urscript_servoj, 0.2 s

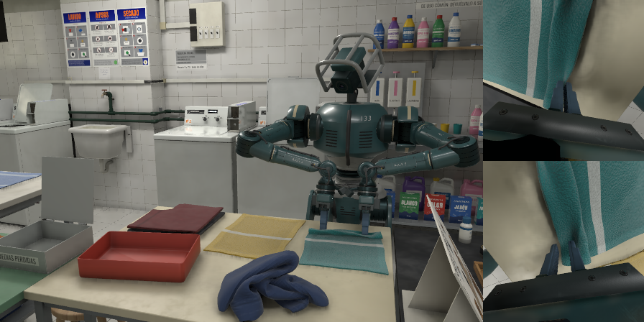R joints 85 25 -108 119 61 -78 10, 376 -58 838, 26 -1 -97, 97 0 26, 20. L joints 85 31 -108 124 58 -78 10, 376 84 841, 29 1 -96, -96 -1 -29, 4. Torso joints 375. Base. Camera 1801 116 1397, -93 -31 -22, -31 95 -2
servoj([1.4875, 0.4422, -1.8779, 2.0855, 1.0687, -1.3644, 0.1826]) # right
rq_move(208) # right
servoj([1.4894, 0.5402, -1.8905, 2.1618, 1.0047, -1.3586, 0.1811]) # left
rq_move(246) # left
set_torso([0.375])
set_base([0.000, 0.000, 0.0000])

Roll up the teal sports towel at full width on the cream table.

servoj([1.4849, 0.4475, -1.8730, 2.0717, 1.0800, -1.3516, 0.1638]) # right
rq_move(217) # right
servoj([1.4882, 0.5401, -1.8914, 2.1604, 1.0041, -1.3571, 0.1806]) # left
rq_move(247) # left
set_base([0.000, 0.000, 0.0001])
